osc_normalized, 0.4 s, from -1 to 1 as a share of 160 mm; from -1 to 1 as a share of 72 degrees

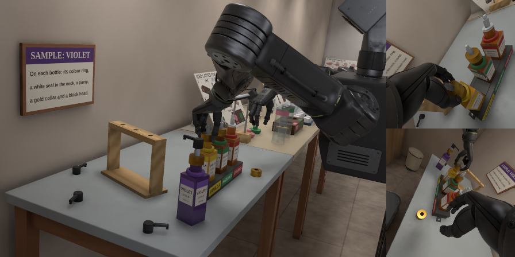R 363 -197 972, 0 0 -100, 41 91 0, 37, tips 13 15 104, 20 64 105, 5 64 105, -9 34 56, -18 33 50. L 428 101 972, 0 1 -100, -90 44 0, 33, tips 14 -16 105, 20 -62 105, 5 -61 105, -8 -33 51, -18 -33 46. Base. Camera 13 1080 1249, 41 -88 -24, -89 -44 9

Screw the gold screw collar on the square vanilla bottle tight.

[0.000, 0.000, 0.000, 0.000, 0.000, 0.000, 0.09, 0.000, 0.000, 0.000, 0.000, 0.000, 0.000, 0.000, 0.000, 0.000, 0.000, 0.000, 0.000, 0.000, 0.000, 0.000, 0.001, -0.001, -0.001, 0.002, 0.003, 0.587, 0.01, 0.002, 0.022, 0.001, 0.001, -0.021, 0.001, 0.000, -0.031, 0.002, 0.000, 0.000, 0.000, 0.000, 0.000, 0.000, 0.000, 0.000, 0.000]
